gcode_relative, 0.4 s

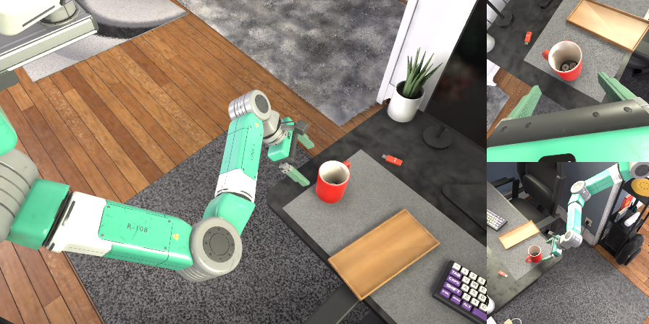R 593 -80 123, 41 -49 -77, -76 -64 0, 110. Base. Camera 121 -469 947, 34 48 -81, 78 -62 -4

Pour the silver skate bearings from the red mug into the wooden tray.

G91 G1 X28.5 Y-34.5 Z-53.4 A0.0 B0.0 C-0.2 S110.0
